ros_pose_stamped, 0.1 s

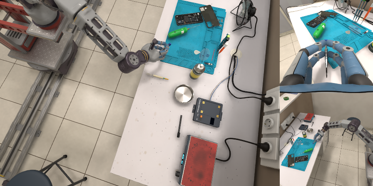R 1102 -71 65, 46 76 -47, 85 -52 0, 0, tips 18 -7 146, 18 6 146, -18 10 147, -18 -11 147. Base. Camera 1138 -539 773, -11 27 -96, 96 29 -3
pose: {position: {x: 1.1023, y: -0.0708, z: 0.0654}, orientation: {x: -0.746, y: -0.420, z: -0.451, w: 0.253}}
gripper: {position: 0.0000}
thumb: {thumb_x: 0.0184, thumb_y: -0.0068, thumb_z: 0.1461}
index: {index_x: 0.0184, index_y: 0.0063, index_z: 0.1460}
middle: {middle_x: -0.0184, middle_y: 0.0097, middle_z: 0.1467}
ring: {ring_x: -0.0184, ring_y: -0.0114, ring_z: 0.1466}
base: {forward: 0.0000, left: 0.0000, turn_left: 0.000}

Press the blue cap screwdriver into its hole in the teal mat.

pose: {position: {x: 1.0809, y: -0.0770, z: 0.0574}, orientation: {x: -0.713, y: -0.474, z: -0.431, w: 0.286}}
thumb: {thumb_x: 0.0184, thumb_y: -0.0043, thumb_z: 0.1450}
index: {index_x: 0.0184, index_y: 0.0031, index_z: 0.1446}
middle: {middle_x: -0.0184, middle_y: 0.0043, middle_z: 0.1448}
ring: {ring_x: -0.0184, ring_y: -0.0060, ring_z: 0.1447}
